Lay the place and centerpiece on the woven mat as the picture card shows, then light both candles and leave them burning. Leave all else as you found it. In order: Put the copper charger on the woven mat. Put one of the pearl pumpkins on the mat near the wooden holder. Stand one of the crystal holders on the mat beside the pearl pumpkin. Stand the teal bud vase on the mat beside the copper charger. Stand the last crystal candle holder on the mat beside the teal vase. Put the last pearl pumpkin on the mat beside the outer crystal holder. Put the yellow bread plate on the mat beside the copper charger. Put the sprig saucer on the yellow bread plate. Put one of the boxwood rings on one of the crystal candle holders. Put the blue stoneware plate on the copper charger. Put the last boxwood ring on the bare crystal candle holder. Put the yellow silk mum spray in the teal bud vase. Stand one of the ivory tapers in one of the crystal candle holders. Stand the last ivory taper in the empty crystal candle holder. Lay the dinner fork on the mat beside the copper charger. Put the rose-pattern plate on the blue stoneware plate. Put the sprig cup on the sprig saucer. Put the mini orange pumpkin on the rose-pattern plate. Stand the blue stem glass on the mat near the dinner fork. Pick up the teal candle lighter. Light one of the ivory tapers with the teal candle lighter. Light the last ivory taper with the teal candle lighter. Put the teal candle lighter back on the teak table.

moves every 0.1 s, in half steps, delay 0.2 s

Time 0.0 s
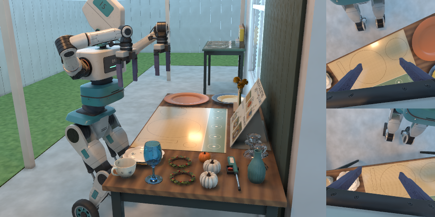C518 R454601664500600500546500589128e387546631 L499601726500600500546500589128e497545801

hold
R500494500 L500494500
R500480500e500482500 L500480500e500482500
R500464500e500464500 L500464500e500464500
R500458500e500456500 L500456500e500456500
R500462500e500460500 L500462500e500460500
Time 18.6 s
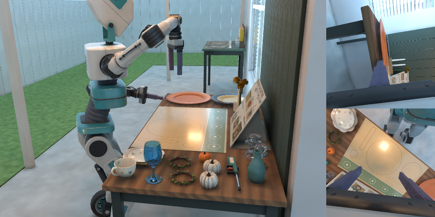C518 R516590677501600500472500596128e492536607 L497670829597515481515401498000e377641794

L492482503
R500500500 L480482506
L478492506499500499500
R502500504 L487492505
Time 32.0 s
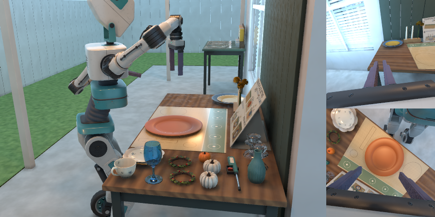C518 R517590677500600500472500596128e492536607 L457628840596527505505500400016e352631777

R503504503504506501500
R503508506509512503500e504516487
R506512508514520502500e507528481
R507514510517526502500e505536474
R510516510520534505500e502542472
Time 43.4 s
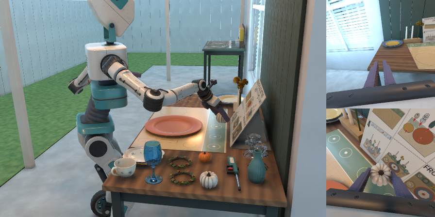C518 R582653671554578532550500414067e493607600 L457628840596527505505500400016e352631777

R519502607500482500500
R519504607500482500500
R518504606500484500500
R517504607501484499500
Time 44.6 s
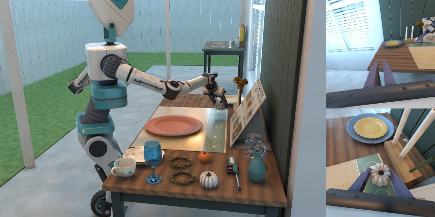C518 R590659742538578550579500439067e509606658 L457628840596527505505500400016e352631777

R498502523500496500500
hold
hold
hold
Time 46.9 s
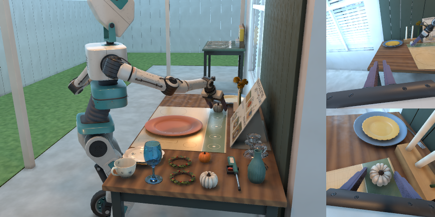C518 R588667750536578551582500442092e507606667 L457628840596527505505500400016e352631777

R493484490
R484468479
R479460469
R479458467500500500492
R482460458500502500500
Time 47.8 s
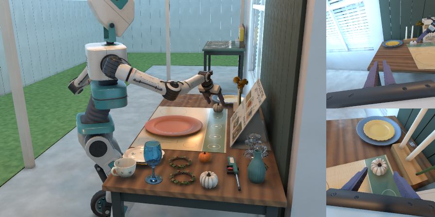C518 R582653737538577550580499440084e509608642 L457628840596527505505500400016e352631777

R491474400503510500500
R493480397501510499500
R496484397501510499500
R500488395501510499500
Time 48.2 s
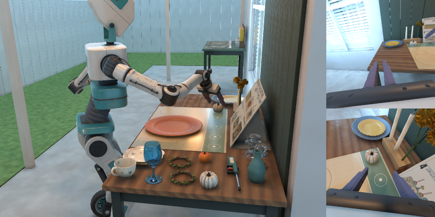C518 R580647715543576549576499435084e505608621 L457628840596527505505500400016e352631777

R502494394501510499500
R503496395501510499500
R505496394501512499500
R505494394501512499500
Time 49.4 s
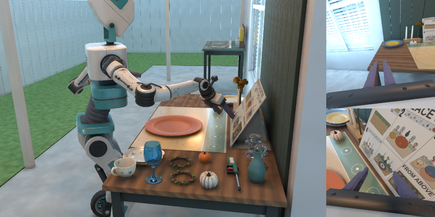C518 R582643645557573538557499418084e477592581 L457628840596527505505500400016e352631777

R507496394501514499500
R510494394501514499500
R513494394501516499500
R516492394500518497500
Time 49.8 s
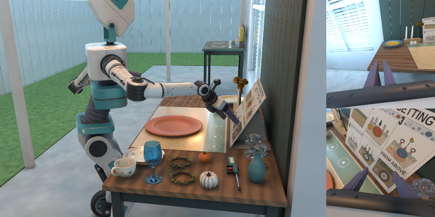C518 R584642622562571534548500412084e471585577 L457628840596527505505500400016e352631777

R517492395500520497500
R520490398501522499500
R520492406501520499500
R515494429500516500500
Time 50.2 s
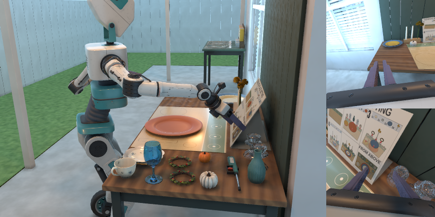C518 R588640598567570525535500407084e469583575 L457628840596527505505500400016e352631777

R510496454499510499500
R505496477499506499500
hold
hold
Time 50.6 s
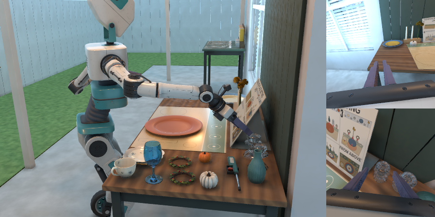C518 R591639585570569519526500403084e469584576 L457628840596527505505500400016e352631777

hold
R511512503
R523522505
R533532509
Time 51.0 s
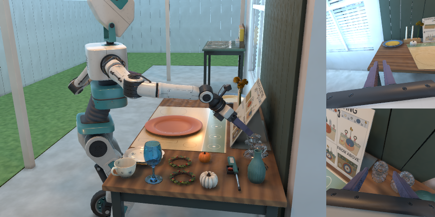C518 R591639584570569518525500403084e470585576 L457628840596527505505500400016e352631777

R537534508
R537534508
R531532508
R521524507
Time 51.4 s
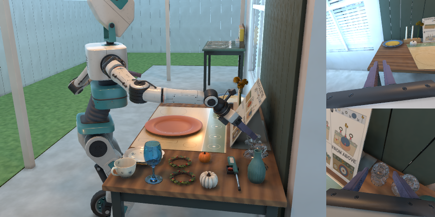C518 R599645586570569519526500403084e478593582 L457628840596527505505500400016e352631777

R516514504500500500460
R510508501500500500460
R506504500500500500460
hold
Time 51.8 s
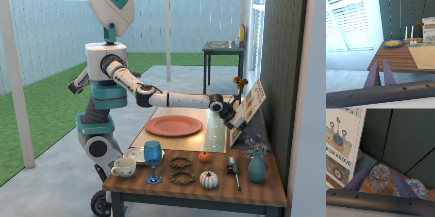C518 R603650587569570519526500403084e482596585 L457628840596527505505500400016e352631777

R500500500500500500460
R500500500500500500490
R500500500500500500490
R500500500500500500490
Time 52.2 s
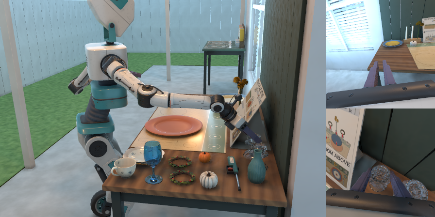C518 R603650587569570519526500403061e483597586 L457628840596527505505500400016e352631777

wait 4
R499480501
R496458504500498500500
R482438513500490497500
R465432525500482497500
R448426534500474500500
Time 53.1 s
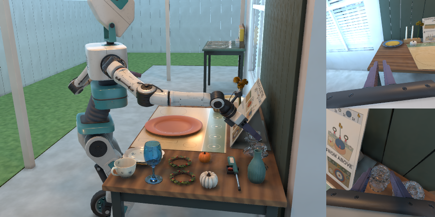C518 R602643589569570521529500404061e481594584 L458628840596527505505500400016e352631777

R440420542500468500500
R439422552501466499500
R442432561503468500500
R455458579501470501500
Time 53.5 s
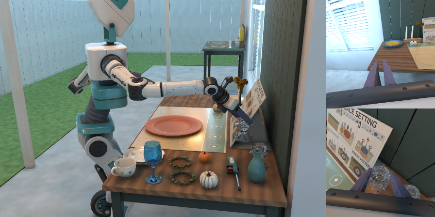C518 R590627597563569535549500413061e472584577 L457628840596527505505500400016e352631777

R470484598500470500500
R481500609501472499500
R483506611501474499500
R483508611500476500500
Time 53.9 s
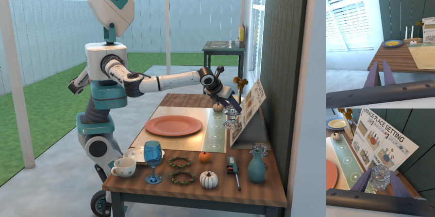C518 R582622617554570548566500425061e471583577 L457628840596527505505500400016e352631777

R483508611500476500500
R483508611501474499500e532526522
R483506611503474500500e536524526
R481508609501476501500
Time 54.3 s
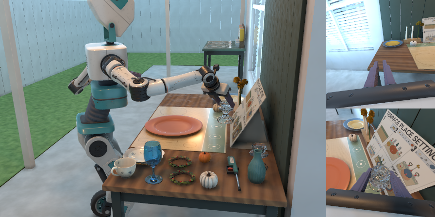C518 R578625642544570557579500439061e477589581 L457628840596527505505500400016e352631777

R481508609500476500500
R483508608501476499500
R483508608501474499500
R486510608501476499500
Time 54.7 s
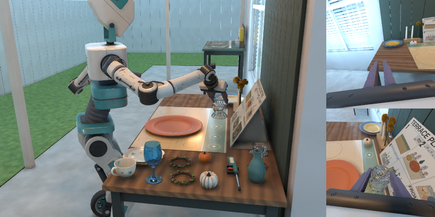C518 R574627666533570564589500455061e486595589 L457628840596527505505500400016e352631777

R491514608500478500500
R505522605500480500500
R519532599500482500500
R528536596501484499500
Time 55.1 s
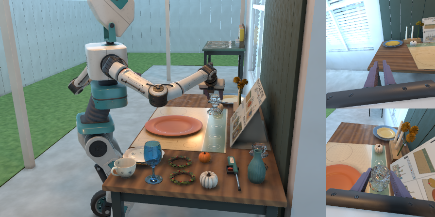C518 R572630689521570569596500471061e497601602 L457628840596527505505500400016e352631777

R529536594501484499500
R529536588500486500500
R527534581500488500500
R521526562501490499500
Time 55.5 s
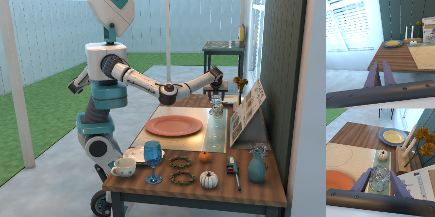C518 R578639710511570571599501484061e507604623 L457628840596527505505500400016e352631777

R514516541501494499500
R509506517
R504500504
R501498499500500500500
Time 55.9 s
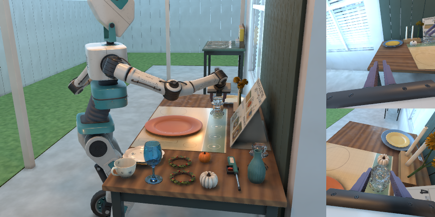C518 R581643720508569572599500489061e510603635 L457628840596527505505500400016e352631777

hold
hold
R500514500
R500528500
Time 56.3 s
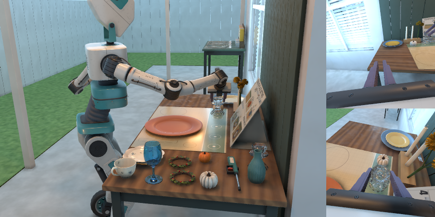C518 R581643720508569572599500489061e511603635 L457628840596527505505500400016e352631777

R499530499
R500522500500500500523
R500510500
hold
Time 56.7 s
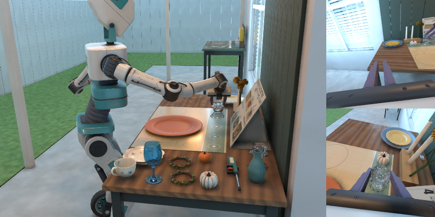C518 R581649720508569572599500489061e510605636 L457628840596527505505500400016e352631777

hold
hold
hold
hold
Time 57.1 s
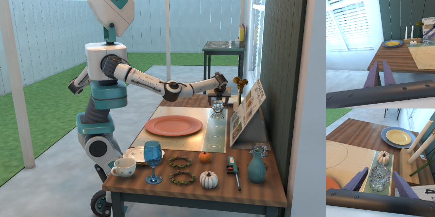C518 R581649720508569572599500489084e510605636 L457628840596527505505500400016e352631777

hold
R498486484
R495470468
R496460455
R496462452501502499474
R503472445504510496500
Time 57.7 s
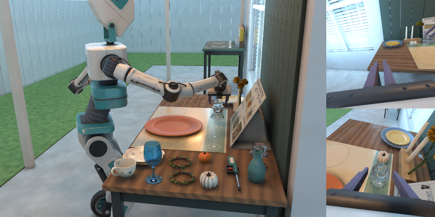C518 R581645716508569572599500489084e510604633 L457628840596527505505500400016e352631777

R507486432506518494500
R514494416508526491500
R516498405511530488500
R515500395510532487500
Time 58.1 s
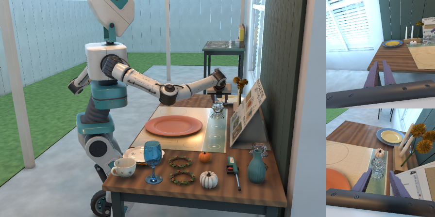C518 R582640699521566572597496476058e503606615 L457628840596527505505500400016e352631777

R512500389508532488500
R507500388508530491500
R506500387508528491500
R503500387508528491500
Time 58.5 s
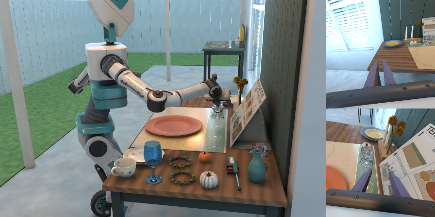C518 R585640675543558569588490453058e489606596 L457628840596527505505500400016e352631777

R503500387507528493500
R503500387507526493500
R502500385507526493500
R500502384506526494500
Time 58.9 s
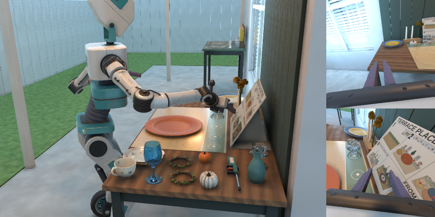C518 R586640650561551561575488435058e475600582 L457628840596527505505500400016e352631777

R500500387506526494500
R500500395506526494500
R501502404506524494500
R499504405506522494500
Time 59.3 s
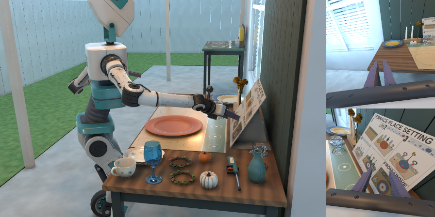C518 R586639626574545550560489421058e466591575 L457628840596527505505500400016e352631777

R499504402506522494500
R499502397506524494500
R499500388505526491500
R497500384505528491500
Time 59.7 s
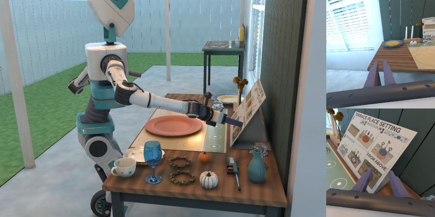C518 R587640607582541540548490413058e460590573 L457628840596527505505500400016e352631777

R496502383507530493500
R496502383507532493500
R494502381507534493500
R493502380505536491500
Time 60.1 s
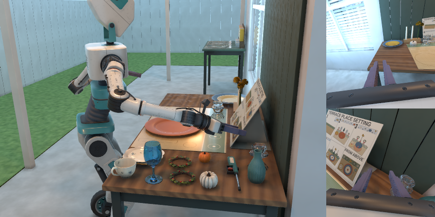C518 R586640578592533521524492403058e452599574 L457628840596527505505500400016e352631777

R489502381505536491500
R489502384505536491500
R489500390505536491500
R488502403506532494500
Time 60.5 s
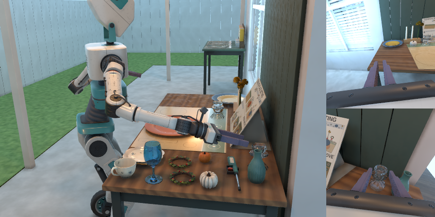C518 R584640552596527497498496400058e449605575 L457628840596527505505500400016e352631777

R490502427504524496500
R493500455503516497500
R497500480
R500500494499504499500
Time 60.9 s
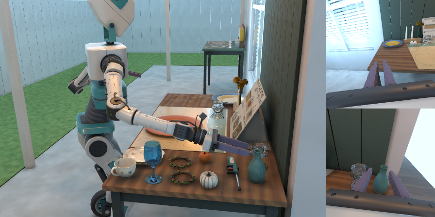C518 R582641536595524480479500402058e450607576 L457628840596527505505500400016e352631777

hold
R501500501
R506500500
R518504495
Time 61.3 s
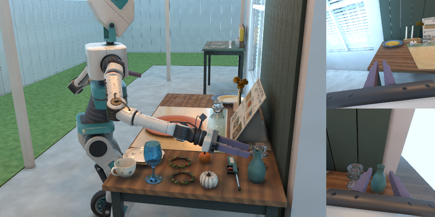C518 R582641535595523478478500403058e450607577 L457628840596527505505500400016e352631777

R532510489
R542512488
R544510489
R532506492
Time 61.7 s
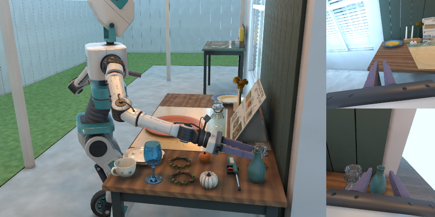C518 R588642533595523478478500403058e458610580 L457628840596527505505500400016e352631777

R518504495501500501468
R510504498
R507500498
hold
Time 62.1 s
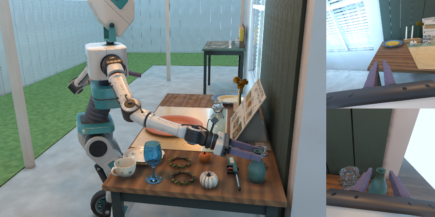C518 R593643532595524479478500402058e466611583 L457628840596527505505500400016e352631777

hold
hold
hold
hold
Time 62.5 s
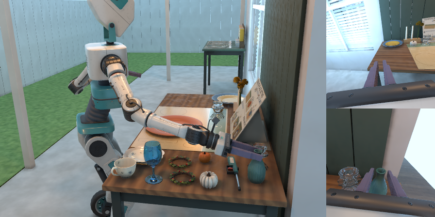C518 R594643532595524479478500402030e466611583 L457628840596527505505500400016e352631777

hold
R499480501500500500494
R496460504500496500500
R486452526499486499500
R476458549499478499500
